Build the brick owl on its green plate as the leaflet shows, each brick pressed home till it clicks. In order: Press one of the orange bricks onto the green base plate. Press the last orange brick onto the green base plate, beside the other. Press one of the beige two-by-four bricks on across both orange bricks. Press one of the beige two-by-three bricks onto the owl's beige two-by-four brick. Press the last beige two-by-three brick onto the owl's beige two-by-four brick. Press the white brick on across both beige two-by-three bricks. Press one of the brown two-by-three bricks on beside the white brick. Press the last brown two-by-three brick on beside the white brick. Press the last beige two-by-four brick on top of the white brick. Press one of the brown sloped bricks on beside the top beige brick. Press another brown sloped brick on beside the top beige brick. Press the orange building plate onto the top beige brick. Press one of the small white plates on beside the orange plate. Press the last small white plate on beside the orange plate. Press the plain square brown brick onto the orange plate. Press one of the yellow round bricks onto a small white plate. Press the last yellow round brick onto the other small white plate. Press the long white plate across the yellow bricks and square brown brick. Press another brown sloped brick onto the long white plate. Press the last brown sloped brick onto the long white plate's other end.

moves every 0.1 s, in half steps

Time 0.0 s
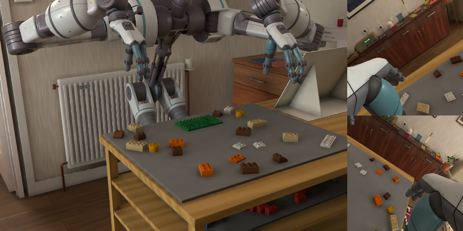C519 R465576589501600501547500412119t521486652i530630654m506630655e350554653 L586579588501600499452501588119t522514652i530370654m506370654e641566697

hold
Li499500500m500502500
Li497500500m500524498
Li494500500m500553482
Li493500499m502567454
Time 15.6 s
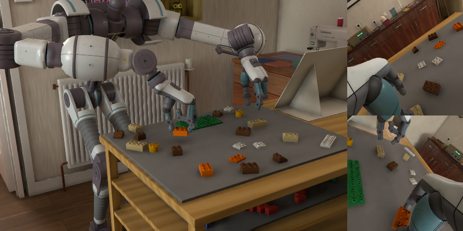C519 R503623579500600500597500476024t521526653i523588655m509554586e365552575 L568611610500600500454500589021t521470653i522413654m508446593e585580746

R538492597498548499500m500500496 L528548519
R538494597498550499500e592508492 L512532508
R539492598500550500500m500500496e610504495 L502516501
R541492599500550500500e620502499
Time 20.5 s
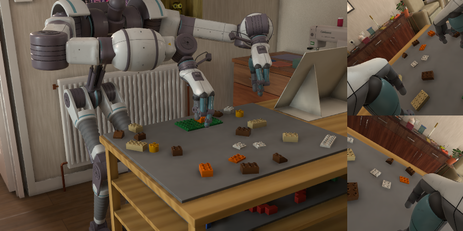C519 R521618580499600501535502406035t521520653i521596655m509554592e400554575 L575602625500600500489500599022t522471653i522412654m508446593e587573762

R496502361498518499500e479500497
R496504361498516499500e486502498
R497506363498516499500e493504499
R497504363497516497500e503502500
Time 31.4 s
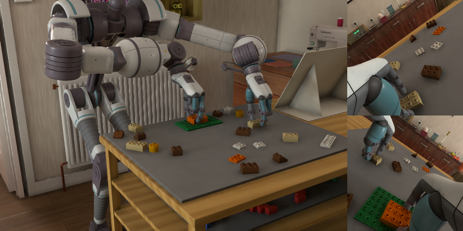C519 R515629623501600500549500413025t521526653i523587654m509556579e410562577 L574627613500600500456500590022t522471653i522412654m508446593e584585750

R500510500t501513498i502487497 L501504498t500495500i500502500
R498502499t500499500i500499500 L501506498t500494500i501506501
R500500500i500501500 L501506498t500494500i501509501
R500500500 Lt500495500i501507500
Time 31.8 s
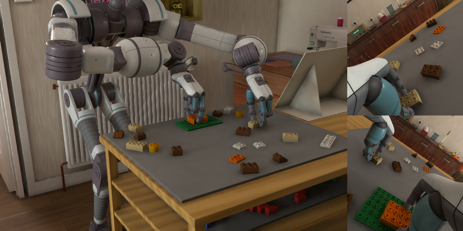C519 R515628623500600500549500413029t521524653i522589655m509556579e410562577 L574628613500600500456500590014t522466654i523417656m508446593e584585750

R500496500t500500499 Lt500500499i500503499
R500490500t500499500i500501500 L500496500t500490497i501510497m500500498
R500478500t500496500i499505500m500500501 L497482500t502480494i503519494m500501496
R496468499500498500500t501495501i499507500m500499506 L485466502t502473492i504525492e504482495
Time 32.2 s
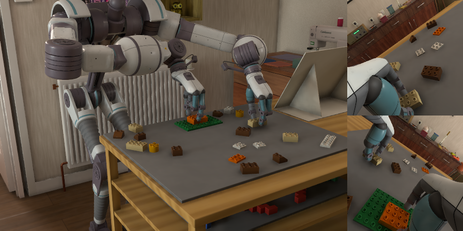C519 R515626623500600500549500413031t521522653i522591655m509556579e410561577 L574627613500600500456500590013t521466653i523419655m508446591e584585750

R471464494500484500500t501497501i499505500m500500507 L444458510500498500500t503475493m500500496e504484493
R444468488500468500500t501500500m500500507e409468482 L401460517500496500500m500500496e501494487
R429480484500452500500t500501500m500500507e373472482 L368468523501494498500m500500496e497506473
R429488484502438501500m500499506e356478489 L360470524501492498500m500500496e495508464
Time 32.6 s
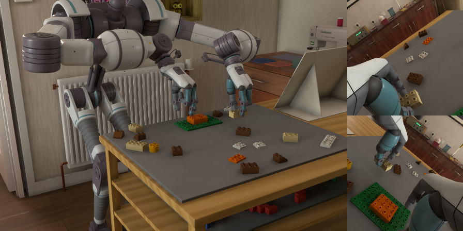C519 R504620621500600500570500429035t521520653i521596655m509555589e394555574 L553618617501600499453501588011t521465653i523419655m509446586e584583747

R432496483502432501500m500499505e350484499 L359476526500492500500e491512450
R434500485503432500500m500499503e350486508 L363480524500494500500m500500496e487514439
R434500485501432498500e359486516 L375490522503494500500e485518434
R434498485501430498500e373480522 L395500517503496500500m500500497e483518437
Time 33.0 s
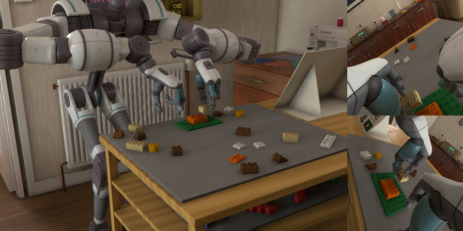C519 R492619618499600499593500464035t521520653i521596655m509554592e365552575 L529614621501600498449502586012t521465653i523419655m509446582e582586737

R437500485503432500500e388478525 L434516512m500499498
R441500486503436500500e410468525 L473526506
R445498487503440500500 L496520502m500498498
R445498487502442501500 L502512501
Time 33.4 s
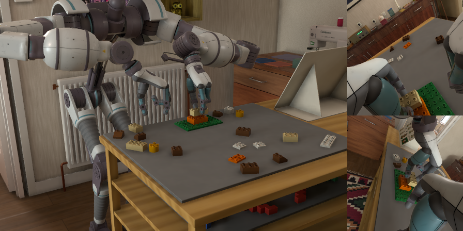C519 R478619615500600499599500515035t521520653i521596655m509554593e345547580 L520618623501600499449502586012t521465653i523419655m509445579e580589732

R445500487502442501500
R445500487503442500500
R444502486503444500500
R442508487502450501500
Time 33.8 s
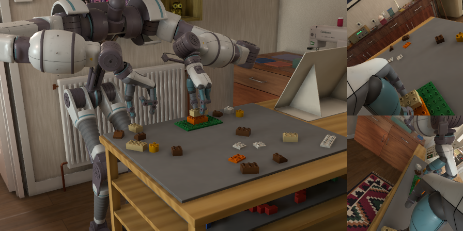C519 R466619612501600499585499553035t521520653i521596655m509554593e335548584 L520619623501600499449502586013t521465653i523419655m509444579e580590732

R447514488502462501500
R464520493502478504500
R481520494500490503500
R494514498
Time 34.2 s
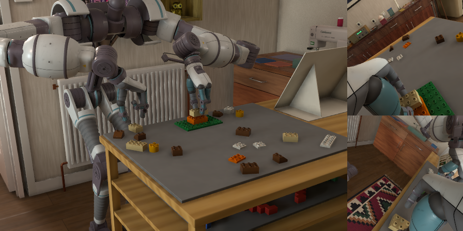C519 R460623611500600500576500564035t521520653i521596655m509554593e331551586 L520619623501600499449501586013t521465653i523419655m509444579e580590732

hold
hold
hold
R500502500t500504500i500496500 L499502502500498500500
R500504500t500505500i500495500 L497502503499496502500
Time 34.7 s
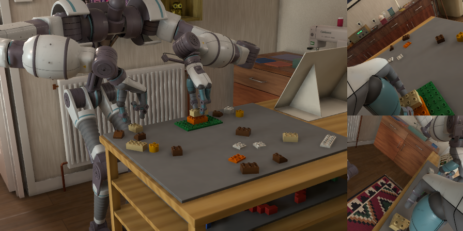C519 R460623611500600500577500564032t521521653i521594655m509554593e331551586 L520619623501600499448501585013t521465653i523419655m509444579e580590732

R500506500t500505500 L499506504499496502500
R501504498500502500500t500504500i501495500 L499510504500496500500
R503504500t500504500 L500510503
R502506501t500501500i500498500 L500508500
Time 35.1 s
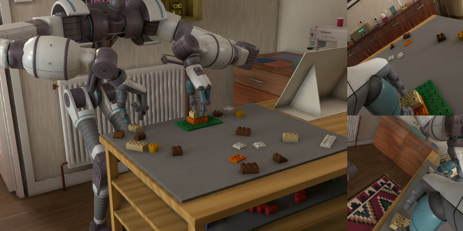C519 R460624611500600500577500564025t522527653i522589655m509554593e331551586 L520620624500600498446502584013t521465653i523419655m509444579e580591733

R500506500t500509498i501490498m500500498 L500506500
R500506500500502500500t500501500i500499500m500500501 L500508500
Rt500506499i501494499m500500499 L500510500
R500504500t500497501i499505501m500500501 L500514500
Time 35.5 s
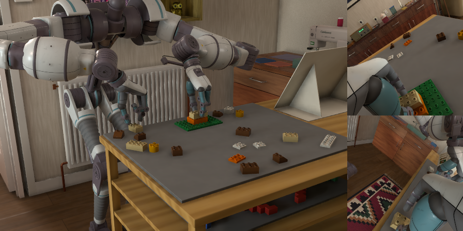C519 R460625611500600500578500563018t522531653i523584654m509554592e331552586 L520621624501600498446502584013t521465653i523419655m509444579e580592733

L500520500
Ri499504501 L500524500
R501504498 L500530500502500501500
R503508497 L500534500
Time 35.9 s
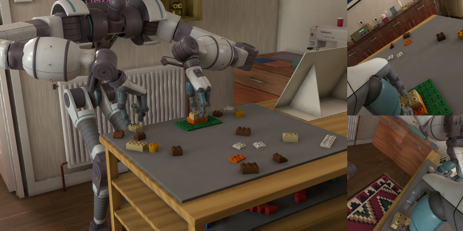C519 R460626611500600500578500563022t521528653i522588655m509554592e331552586 L520622623501600498446502584013t521465653i523419655m509444579e579592733

R503516497 L502532501
R503522497 L502530501
R503522497 L500518500
R503518497 L500508500
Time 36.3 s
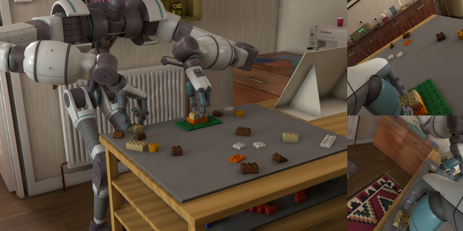C519 R460630611500600500578500563022t521528653i522588655m509554592e332553586 L520622623500600498446502584013t521465653i523419655m509444578e579592733

L500506500
hold
hold
hold
L500512500
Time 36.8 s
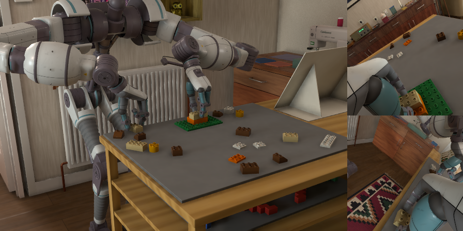C519 R460630611500600500578500563022t521528653i522588655m509554592e332554586 L520622623500600498446502584013t521465653i523419655m509444578e579592733

L500518500e502498504
L502524501e500502506
L502528501
L500534500
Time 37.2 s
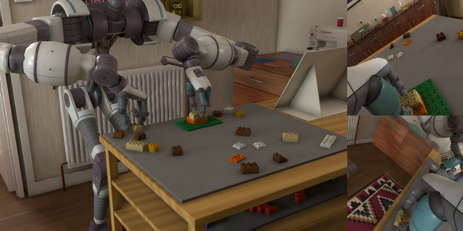C519 R460630611500600500578500563022t521528653i522588655m509554592e332554586 L520622623501600498446502584013t521465653i523419655m509444578e580592733

L500538500
L502540501
hold
hold
L500526500
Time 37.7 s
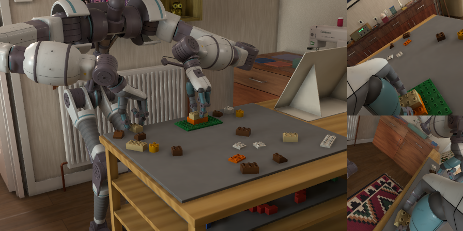C519 R460630611500600499578500563022t521528653i522588655m509554592e332554586 L520622623500600498446502584012t521464653i523419655m509444578e580592733

L500512500
L500508500
L500504500
hold
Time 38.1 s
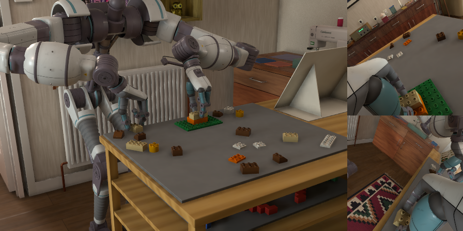C519 R460630611500600500578500563022t521528653i522588655m509554592e332554586 L520622623500600498446502584013t521465653i523419655m509444578e580592733

hold
L500502500t502482495i503519495
L500500500t501494499i501506499
Lt500501500i500499500
L500498500
L500488500
L500476500t500501500i500500499
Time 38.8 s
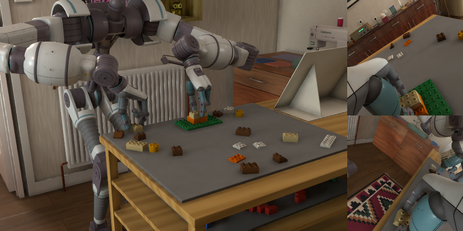C519 R460630611500600500578500563022t521528653i522588655m509554592e332554586 L520620623500600498446501584016t521467653i523417655m509444578e580592733

L501470498502500501500t500502500i499498500
L500474497503500500500t500506500i499495500m500501504e503480487
L500484497i499495500m500502508
Lt501503500m500502509
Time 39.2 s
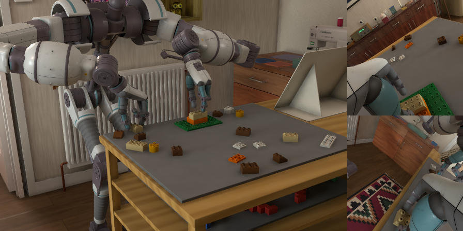C519 R460630611500600500578500563022t521528653i522588655m509554592e332554586 L520616623500600500446500584023t521472653i522412655m509446584e580588731

R500502500 Li500499500m500501509
Lm500500506
Lt500497500i500501500m500499505
Lt500495500i501505500
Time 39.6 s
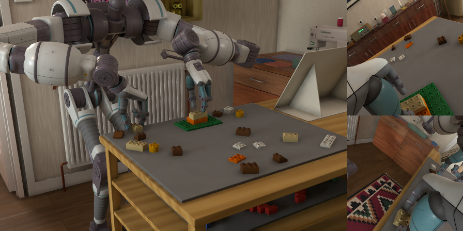C519 R460630611500600500578500563022t521528653i522588655m509554592e332554586 L520616623500600500446500584022t522471653i522412655m509446592e580588731

L498502499t500495500
Lt500496500i501505500
Lt500496500i500505500
Lt500496500
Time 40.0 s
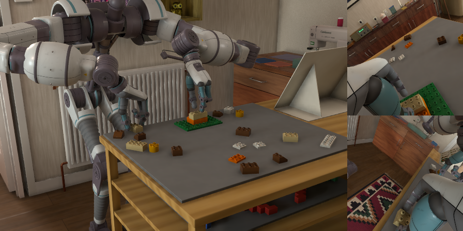C519 R460630611500600500578500563022t521528653i522588655m509554592e332554586 L519616623500600500446500584014t522466653i523417655m509446593e580589730

L500502500t500496500i500505500
Lt499496500i500505500
Lt500496500i501505500
Lt500496500i501505500
